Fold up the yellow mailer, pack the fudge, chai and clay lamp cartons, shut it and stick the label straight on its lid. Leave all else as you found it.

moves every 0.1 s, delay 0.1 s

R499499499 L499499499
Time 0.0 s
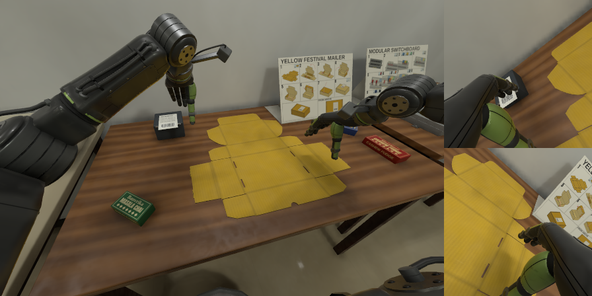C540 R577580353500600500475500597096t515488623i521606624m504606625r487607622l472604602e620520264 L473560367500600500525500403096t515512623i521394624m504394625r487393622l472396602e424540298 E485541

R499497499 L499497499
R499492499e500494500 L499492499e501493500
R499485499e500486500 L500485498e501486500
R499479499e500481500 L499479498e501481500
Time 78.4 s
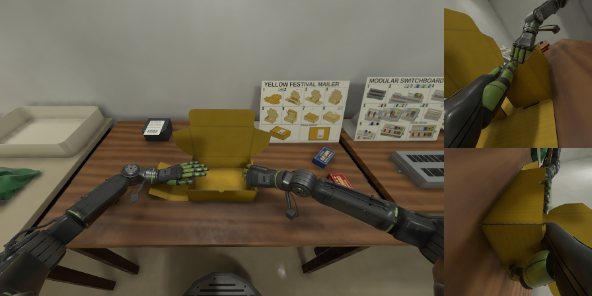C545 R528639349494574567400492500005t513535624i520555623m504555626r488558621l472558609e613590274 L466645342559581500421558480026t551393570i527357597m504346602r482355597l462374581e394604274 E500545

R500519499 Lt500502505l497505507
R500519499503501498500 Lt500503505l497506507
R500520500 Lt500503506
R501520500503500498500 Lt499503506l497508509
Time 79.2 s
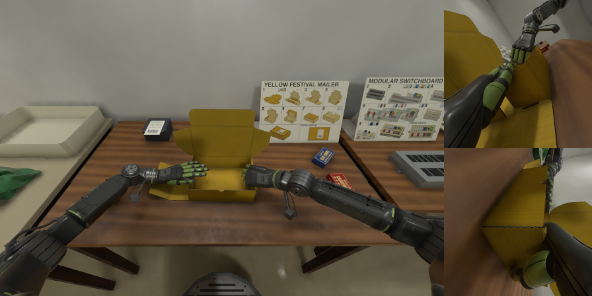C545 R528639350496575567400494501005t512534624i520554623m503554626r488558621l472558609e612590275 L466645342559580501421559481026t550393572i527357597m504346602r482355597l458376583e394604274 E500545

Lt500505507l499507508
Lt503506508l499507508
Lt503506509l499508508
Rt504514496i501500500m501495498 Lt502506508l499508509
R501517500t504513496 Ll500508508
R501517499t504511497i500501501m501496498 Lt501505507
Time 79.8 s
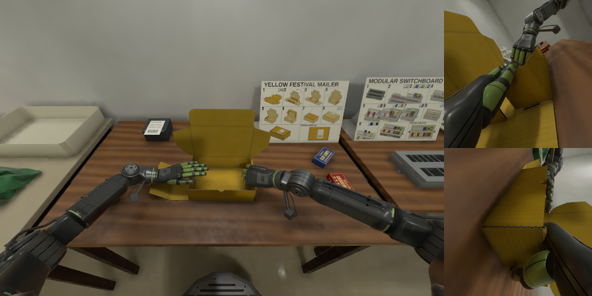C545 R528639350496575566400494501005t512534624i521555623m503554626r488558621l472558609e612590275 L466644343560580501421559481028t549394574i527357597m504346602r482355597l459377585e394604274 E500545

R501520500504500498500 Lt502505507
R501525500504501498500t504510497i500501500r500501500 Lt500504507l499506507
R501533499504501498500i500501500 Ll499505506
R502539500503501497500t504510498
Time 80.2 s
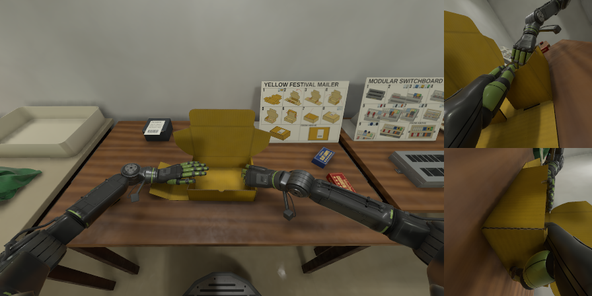C545 R527640350497574567400494502007t511533624i521556624m504554625r488558621l472558609e612591275 L466644343560580501421559481028t549395575i527357597m504346602r482355597l460377585e394604275 E500545

R500502504499500500500 L500502503499500500500t501504506l500508508
hold
Lt501504504l500507506
Rt502510497 Ll500504503
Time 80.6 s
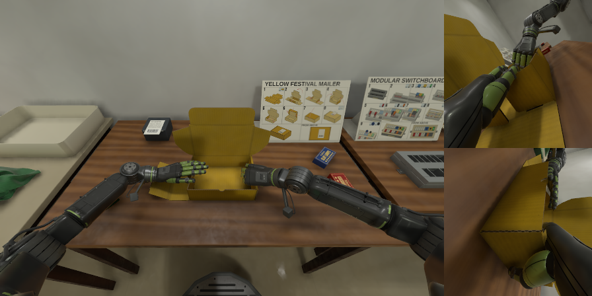C545 R527640349498578563400495504008t514533625i521556624m504554625r488558621l472557609e611591274 L466643342561579502422560481031t551397579i527357597m504346602r482355597l460383591e394604272 E500545

Rt500510497 Lt499502502l500502502
Rt499509497m500496498 Lt499500501
Lt499499500
L500506498t498499500l501499500
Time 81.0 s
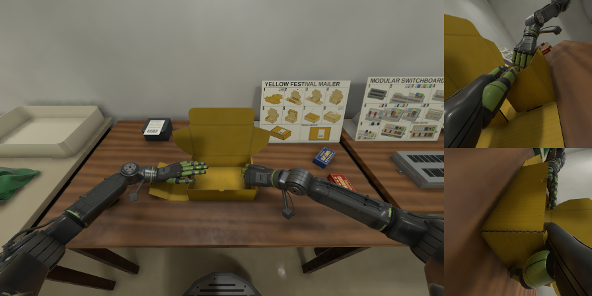C545 R527640349498577564400495504008t514532625i521556624m504553625r488558621l472557609e611591274 L466643342561580502422560481031t549397579i527357597m504346602r482355597l460382591e394604272 E500545

Rr500501500 Lt498499500l501499499
Rt498509497i500501500 Lt499499500l501499499
Lt499499499l501500499
R500501498503497502500t498511497i500499500m501496498 Lt502500498
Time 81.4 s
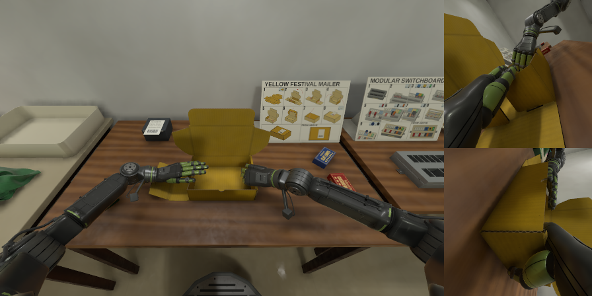C545 R527640349498577564400495504008t514532624i521557624m504553625r488559621l472557609e611591274 L466643342560580502422560482029t549396578i527357597m504346602r482355597l462379588e394604272 E500545

R501501499505492505500t499512497 Lt500499498l500499498
R503500500507489507500 Lt503500498l499499498
R505500500507491507500t498515496m500497499 Lt504500498
R505502500507493507500t497516495e508483502 Lt504500498l498499498
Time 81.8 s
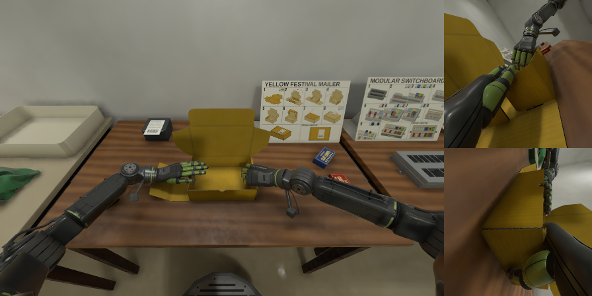C545 R528639350488574566401489495010t515529625i521556624m505553625r488559621l472557609e614587275 L466643342560580502422560482029t551395575i527357597m504346602r482355597l463377586e394604272 E500545

R503502498507493506500t496516495 Lt503501498
R502505498507494505500t502516496 Lt503501500l497499498
R500510497507495504500
R498515494 Lt501500501l496500498
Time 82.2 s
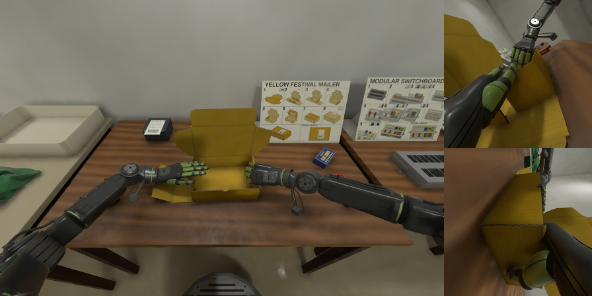C545 R530637353480566572402486486010t518529626i521556624m504552625r488559621l472557609e617581277 L466643342560580503422560482030t555396574i527357597m504346602r482355597l462377585e395604273 E500545

R496519491499500505500 Ll496500498
R493521489 Ll496500497
Rt497515495 Lt501500500l497500497
R501502503500500501500 L501501503500500500500
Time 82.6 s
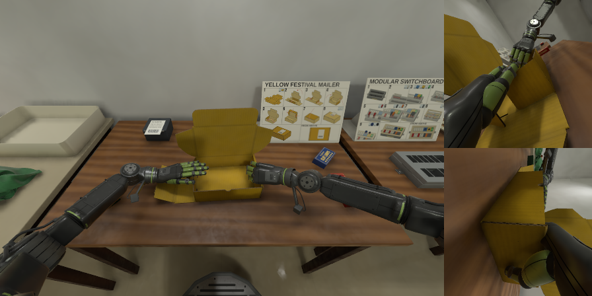C545 R532637354481565574402488486009t519530625i521556624m504553625r488559621l472557609e617580277 L466643343560580503422560482029t555396574i527357597m504346602r482355597l460376584e395604273 E500545

R500501503500500501500e500499501 L502500503500500500500t499500500l499499497
R493501501e498512495 Lt497500501l500500499
Rt502512497 Lt496499501l501500501
Lt498499501l502501503
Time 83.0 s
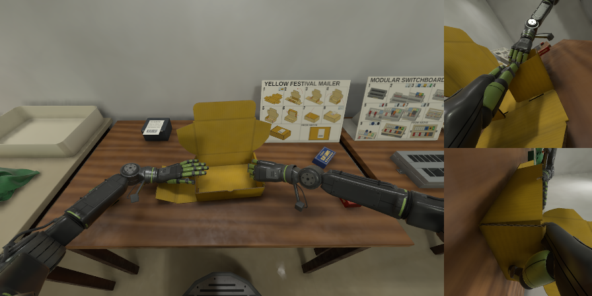C545 R533637354483568571401488488007t515534624i521556624m504555626r488559621l472559609e616578276 L466644342560580502422560482030t555396574i527357597m504346602r482355597l459376582e394604271 E500545

R493500493t503512497 Lt498499500l501501503
R494500494t503514495i500498499m500494497 L499497499l501501502
Rt503515495 L500492499t503501500l500502503
R495501495 L500486499t501501500l500503503
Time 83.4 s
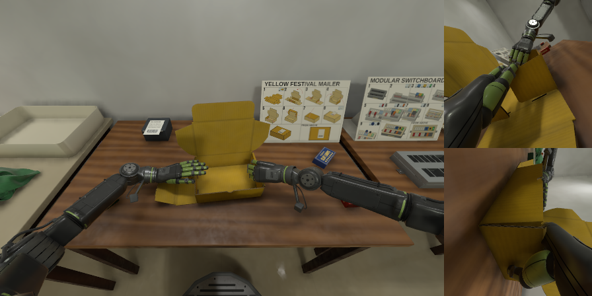C545 R532637354482567572402488487006t516534624i521555623m504555626r488559621l472559609e616579276 L466643342560580503422560482029t554395574i527357597m504346602r482355597l460376584e394604272 E500545

R495501493502501501500e500501499 L500483500t501501500l500501502
R493501490 L500485500
R493502489501501501500e500504497 L499493499l500499499
R493502490501502501500t504515495e500508495 L499500499499501501500l500499499
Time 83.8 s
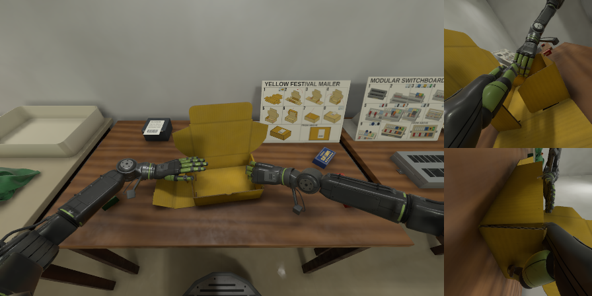C545 R530637352483567572401488488006t515534624i521555623m504555626r488559621l472559609e616579276 L466637342560580502422559482030t555396574i527357597m504346602r482355597l460377586e391601271 E500545

R494502491501502501500e499513492 L499503499l500499498
R495503492500502501500 L499503499499501501500l500499498
R496503492500503500500 L498503499499502501500l500499498
R495503491500503500500 L498503499
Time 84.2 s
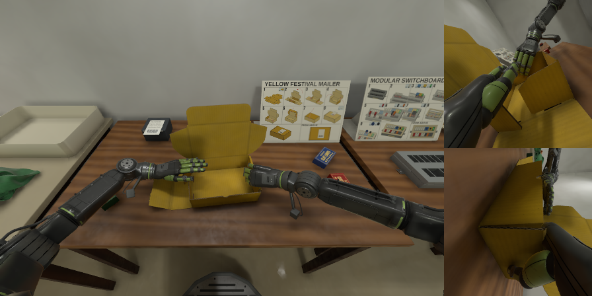C545 R528637349485568572401487492006t515534624i521555623m504555626r488559621l472559609e615585273 L465639341559581500420558482030t555396574i527357597m504346602r482355597l461378587e392601273 E500545

R495504491 L498503499499501501500l499498498
R495504492500502501500 L499504499
R495504492499503501500t506515495l499498500 L499503499499501501500l499498498
R496504492 L499504499l500498498
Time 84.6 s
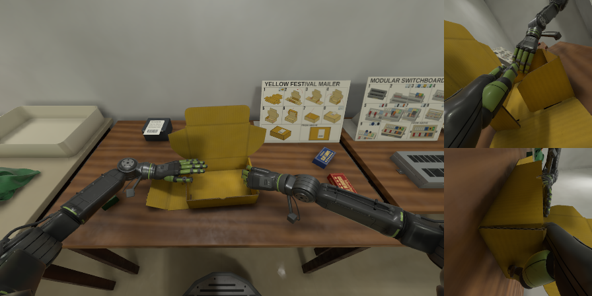C545 R526637347487568572401487494006t515534624i521554623m503555626r488559621l472560609e615588270 L464640341558581498420557482030t555396574i527357597m504346602r482355597l460377585e393601273 E500545

L499506499
R499505496500501500500t507515495l501496499 L500509499
R499509496 L500510499
R499512496 L500512499
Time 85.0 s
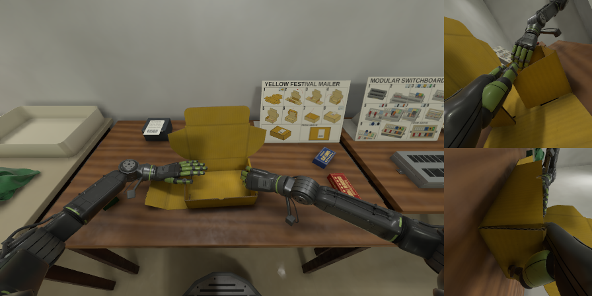C545 R526637346488568572401487496006t515534624i521554623m503555626r488559621l471559610e614591269 L464643342558581498420557483030t555396574i527357597m504346602r482355597l460374582e394603274 E500545

R499515497t502515496 L500515498l499502502
R499517497l502497499 L500517498l499503504
R500516497500501499500 L500517498t501500501l499504505
Rt505515495 Lt501501501l499505505
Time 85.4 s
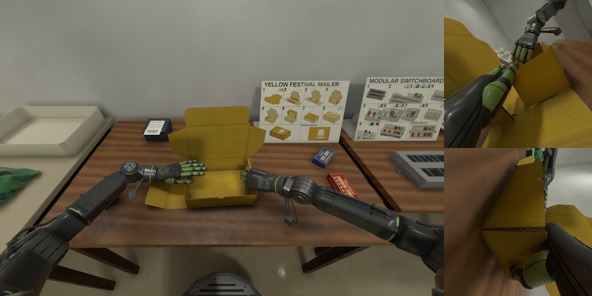C545 R526638347489569571401487497006t511534624i521554623m503555626r488559621l471559610e613592270 L464644343559581501420558485028t553395573i527357597m504346602r482355597l461372579e395604275 E500545

Rl502498499 Lt501501502l498505506
Lt504502502l499507508
Lt504502502r500501501l499508509
Rl501499500 L501514497495501501500t505503501l499508509
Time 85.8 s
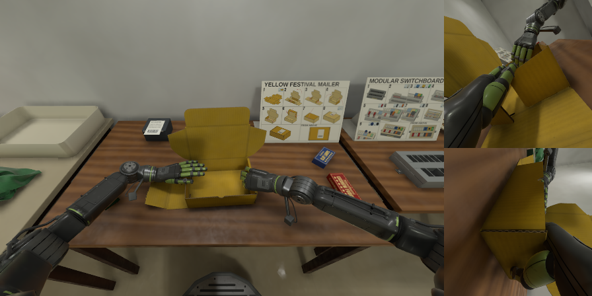C545 R526638346489570571401487497006t510534624i521554623m503555626r488559621l472560609e613592270 L464644343559581501420558485028t553395574i527357597m504346602r482355597l461376583e395604275 E500545

R499514498 L501511497t502501501l498506507
R497513496 L501503495t504502501l497504504
R495513494 L500497492495499501500t507503501l497504505e491494496
R494513494 L500496488496496501500l499504505
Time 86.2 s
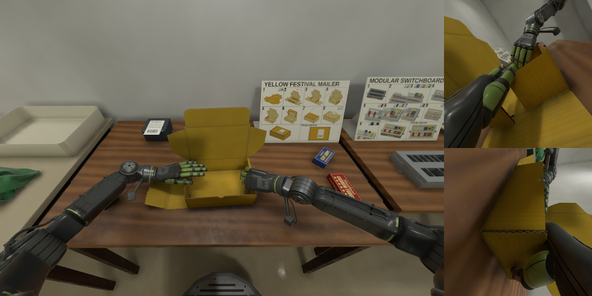C545 R525638345490570570401488498006t509533624i521554623m504554626r488559621l472559609e613593269 L464643341558582500419557484030t556396575i527357597m504346602r482356598l458379587e393603273 E500545

R495513495 L499496484497493500500t504502500
R496514495l500499500 L499498481498492500500t498499500
R497516496 L499498484499493500500t497498499l501502502
R497517496 L499499491l502501501
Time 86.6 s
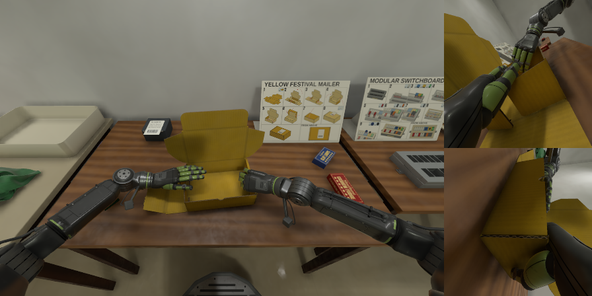C545 R524639345489570571401488497006t508533624i521554623m504554625r488559621l472560610e612594269 L464642334557582504421556474030t557397575i527357597m504346602r482356598l459382590e387601264 E500545

R499517497l501498499 Ll502498498
L500500501500499499500l501495495
Ll500495495
Rl501499500 L501500501500500500500t501500500
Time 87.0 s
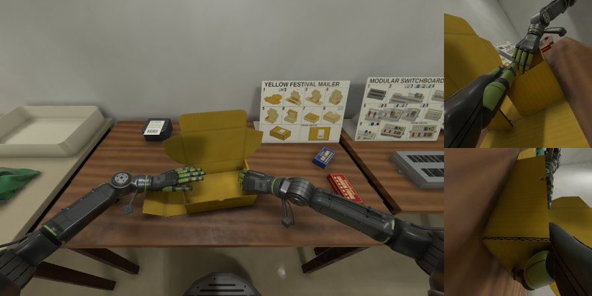C545 R523639345489570570401488497006t508533624i521554623m504554625r488559621l472560609e612594269 L464642333558581505422557473029t556396574i527357597m504346602r482356598l460378587e386601263 E500545

hold
hold
L500500500
Lt498500501l500500499
R500513497t506510498m501497499 L499500499
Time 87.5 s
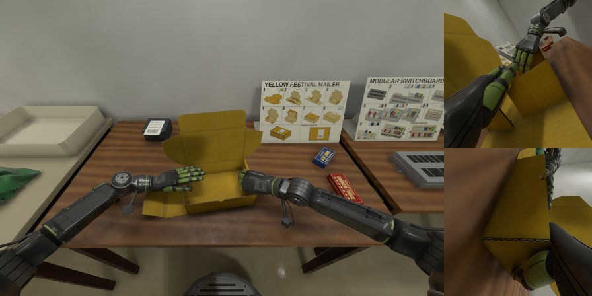C545 R523640345489570570401488497006t508533623i521554623m504554626r488559621l472560610e612594269 L464642333558582505422557473030t558397574i527357597m504346602r482356598l460377586e386601263 E500545

R496505495t501502500m500499500l500499500 L498501494500497500500
R493500494t500498500i500502500m500501500r500502500l500502500 L498502489500495500500t499499500
R494498495t500497500i500504501m500504500r500504500l500503500 L498501486500494500500
R497497497503498502500t502494500i500508501m500510500r500507500l500507500 L498500487500495500500
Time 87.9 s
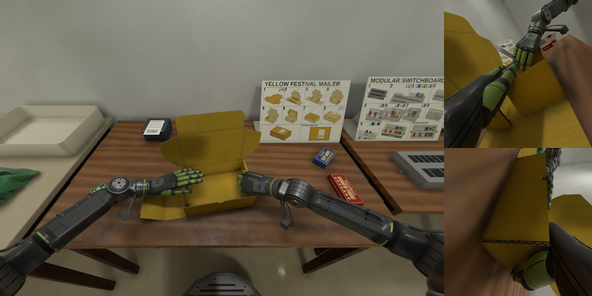C545 R521639343490570570401488497010t507530624i521556623m504556626r488561621l472562610e611596268 L463642329557582508424556468030t556396574i527357597m504346602r482356598l460377585e383600256 E500545

R500493497501494507500t505489500i500512501m500514499r500509501l500509500 L499500492t501500500
R503488497498491510500t507489500i500511501m500512499l501509500 L500500497
R507482497494493508500t506495500l500506499
R508477495489496503500t503501500i500504501m500503500r500502500
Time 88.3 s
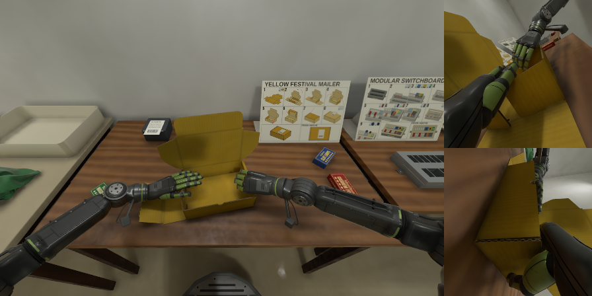C545 R522635341475571566403478488034t514520624i521568625m504570625r488570622l473572610e616582274 L463642327557582509425556467030t556396574i527357597m504346602r482356598l460377585e382600255 E500545

R505474490485498500500 Lt499500500
R502473487483499498500t500503500l500501500
R500472488482499496500
R498472491483500495500
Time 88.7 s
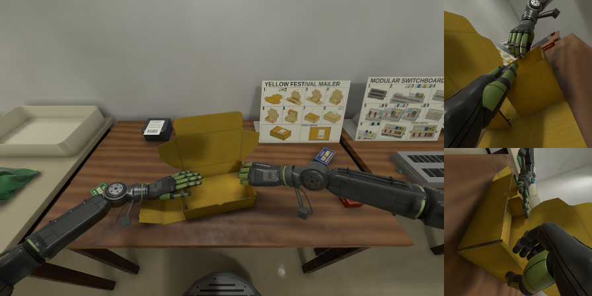C545 R524625337476585546403478492032t515523624i521570625m504571625r488571622l472573609e619570277 L463642327557582509425556467029t554396574i527357597m504346602r482356598l460377585e382600255 E500545

R497472492483501494500e496481514 Lt500500501
R497474493484501494500 Lt501501501
R498482495490501496500
Lt501501501
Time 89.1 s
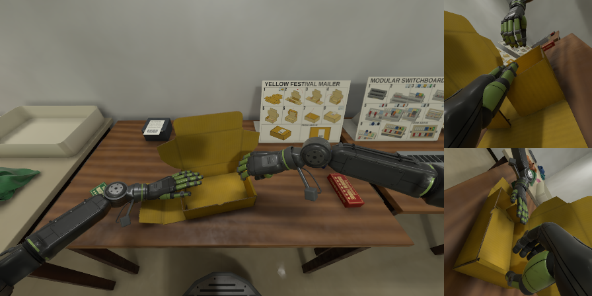C545 R523615333484595528401484497032t515523624i521570625m504571625r488571622l472573609e617564282 L463642327557582509425556467029t554396574i527357597m504346602r482356598l460377585e382600255 E500545

R501498499499500500500
R501500499 Lt501500501
Lt501500500
hold
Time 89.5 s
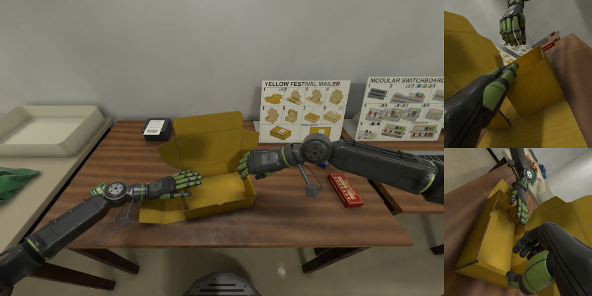C545 R523614333484595527401484498032t515523624i521570625m504571625r488571622l472573609e617564282 L463642327557582509424556467030t556396575i527357597m504346602r482356598l460377585e382600255 E500545

hold
R500499499
R500499498 L500500500t501501500
Lt502501500
Lt501501500
hold
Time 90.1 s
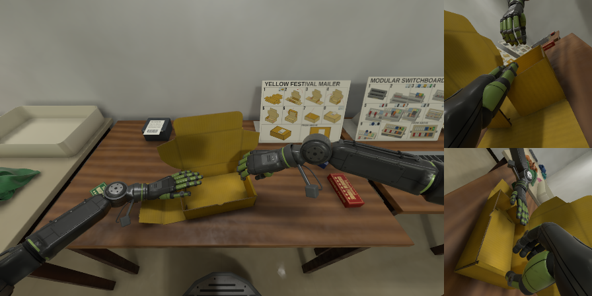C545 R523614333484595527401484498032t515523624i521570625m504571625r488571622l472573609e617564282 L463643327557582509425556467030t555396574i527357597m504346602r482356598l460377585e382600255 E500545

Lt500500501
Lt500500501l500500501
R496498499499501499500t500504500i500496500m500496500r500495500l500495500 L501497499
R487497500496503498500 L500489499t500501501
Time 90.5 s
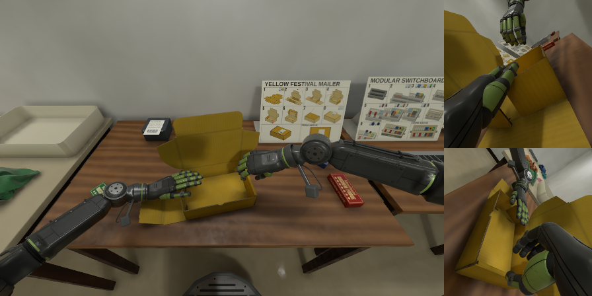C545 R522614333485595526401484498031t515524624i521569625m504570625r488570622l472572609e616563283 L463642327557582509424556467030t556396575i527357597m504346602r482356598l460376585e382600255 E500545

R480496500494505497500i500495500m500496500r500495500l500495500 L500482500t502501500
R478495500493506497500t500503500i500495500m500496500r500495500l500495500 L499479500t500500499e492487502
R478496500492506496500t500503500i500495500m500496500r500495500l500495500 L496478499l500500499
R478496500492506496500i500495500m500496500r500495500l500495500 L489474497
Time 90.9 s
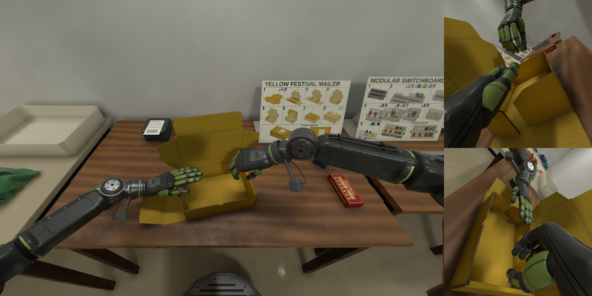C545 R513613333491598517401490508020t515528624i521563625m504564625r488563622l472565609e609562292 L462635327557582509424556467030t556396574i527357597m504346602r482356598l460377586e379595255 E500545

R479496500493506497500t500503500i500495500m500495500r500495500l500495500 L480473494
R479495500493506497500t500503500i500495500m500496500r500495500l500495500 L471473492
R478496500493506497500t500503500i500495500m500495500r500495500l500495500 L467474491
R478496500493506497500t500504500i500495500m500495500r500495500l500495500e477491518 L466474491l500500501
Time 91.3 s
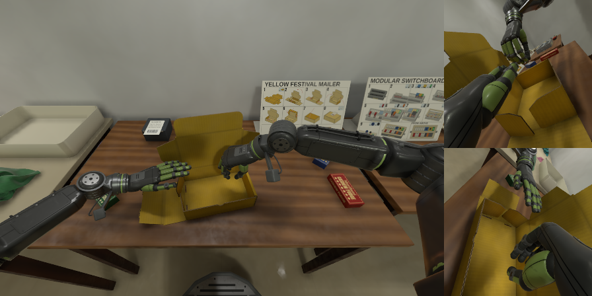C545 R504612333497600506402496518011t515532624i521557625m504559625r488557622l472559609e600561300 L451623325557582509424556467030t555396574i527357597m504346602r482356598l460377584e372585249 E500545

R483496500494505497500t500504500i500495500m500495500r500495500l500495500e481492514 L472479493e488476489
Rt500504500i500495500m500495500r500495500l500495500 L486489496500500500500e494486495
Rt500504500m500495500r500497500 Le499496500
R502500499t500504500 Ll500500499
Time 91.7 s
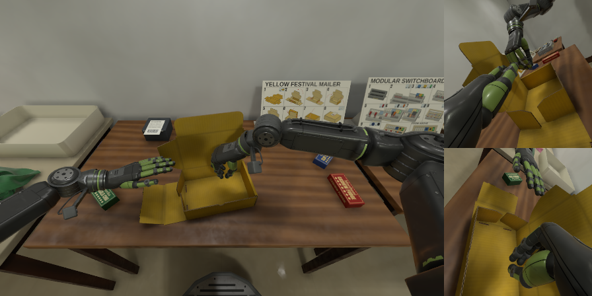C545 R500611333501600500403500522001t515536624i521551626m504553625r488551622l472553609e595558304 L443618323557582509425557466030t555396574i527357597m504346602r482356598l460377585e369578246 E500545

Rt500504500
Rt500504500 Ll500500499
Rt500504500
R501499500t500503499i500497499m500499500 L501499501 B499499501
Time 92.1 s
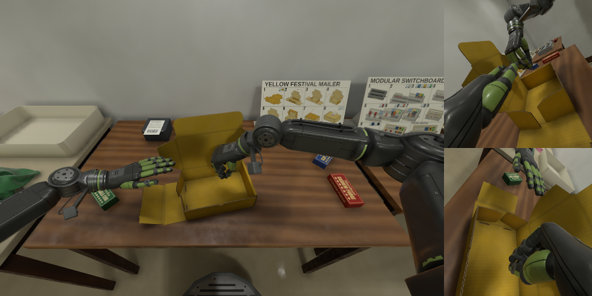C545 R500611333500600501402500522000t515539624i521551626m504551625r488551622l472553609e595559304 L443618323557582509425556466030t555396574i527357597m504346602r482356598l460377585e369578246 E500545

R502499501t502516494i499490496m501495498 L501499502 B498498503
R502499502500501500500t503523490i499486494m501493497 L502499504500501500500 B497497505
R502499503500502500500t502514494i499491496m500497498 L502499506500502500500 B496495508
R502499504500502500500t501504499i500496499m499500500 L501499508500502500500 B495493510
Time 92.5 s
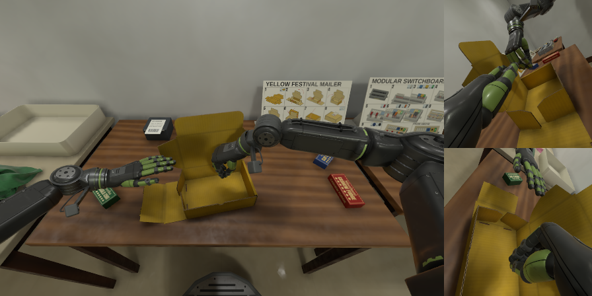C545 R500611334501600500403500523000t515544623i522551626m504549625r488551622l472553609e595559304 L444618325557581508424557468030t555396574i527357597m504346602r482356598l460377585e371581248 E500545

R502499505500502500500t500499500i500498499m500501500 L501498509500502500500 B494492512
R503498506500503500500 L502498511500503500500 B493492513
R502499507500503500500i500498499 L502499513500503500500 B492490514
R502499507500503501500 L502499514500503501500 B492489516
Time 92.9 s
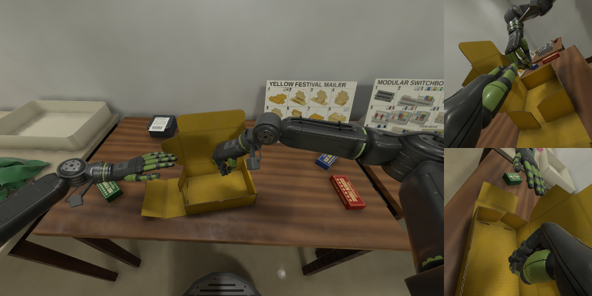C545 R501611337501600500404501527000t514539624i521548625m504550625r488551622l472553609e594558304 L444618330558581506423557471030t555396574i527357597m504346602r482356598l460377585e373585254 E500545

R503499507500504501500 L503498515500503501500 B491489517
R504499508500504500500 L503498516501503500500 B491488518
R503499509500504500500 L503499516501504500500 B490487518
R504499509500504500500 L503499516500504500500 B490487519
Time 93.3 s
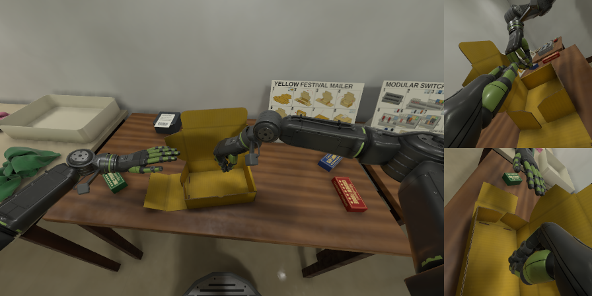C545 R502611341500600500406500533000t514539624i521548625m504550625r488551622l472553609e594559304 L444618337558582503421557475030t555396574i527357597m504346602r482356598l460377585e378589262 E500545

R504499508500504500500i500501500 L504498516500504500500 B490488519
R503499508501503500500 L504499515500503500500 B491488519
R503499508501503500500 L504499515500503500500 B491488518
R504499508500503500500 L503499515500503500500 B491488517
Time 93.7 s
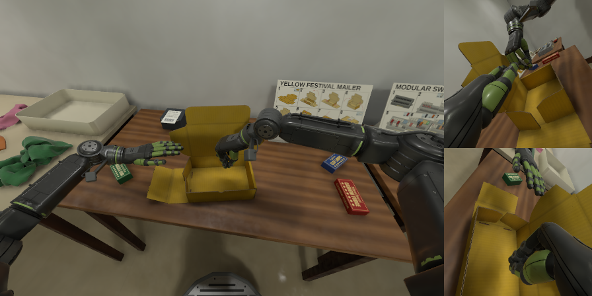C545 R503611345500600500407500538000t514539624i521548625m504550625r488551622l472553609e594559304 L446618345558581500420557479030t555396574i527357597m504346602r482356598l460377585e384591271 E500545

R504499507500503500500 L504498513500503501500 B491489515
R503499506500503500500 L504498512500503501500 B492490514
R503499505500503500500t501503498 L504499510500503500500 B493492513
R502499505500503500500 L503499509500502500500 B494493512
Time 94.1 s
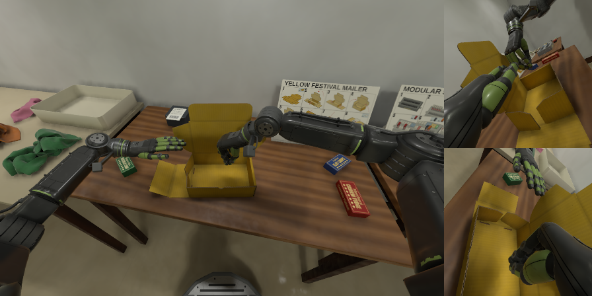C545 R504611348500600500409500542000t514539624i521548625m504550625r488551622l472553609e593559305 L446618350558582497419556483030t555396574i527357597m504346602r482356598l460377585e388591278 E500545

R502499504 L502499508500502500500 B495494510
R502498502501501500500i500502500 L502499506 B496495507
R502499501 L502499503 B497496505
R501499500500501500500 L501499501
